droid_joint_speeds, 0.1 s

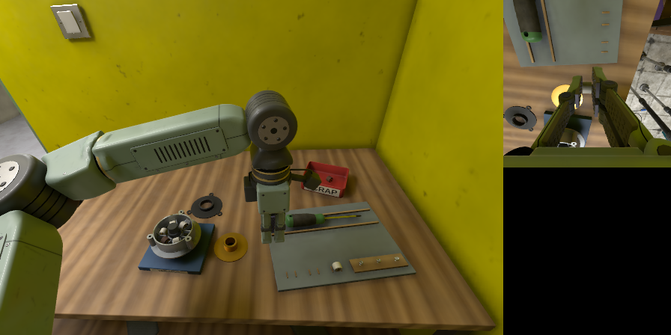R joints -47 103 76 109 73 99 3, 670 -76 116, 0 0 -100, -93 -38 0, 13. Torso joints 607. Base. Camera 359 -165 511, 75 30 -58, 33 -94 -6

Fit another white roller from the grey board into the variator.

[-0.68, 0.11, -0.06, 0.10, -0.12, -0.02, 0.67, 0.91, 0.005, 0.000, 0.000, 0.00]
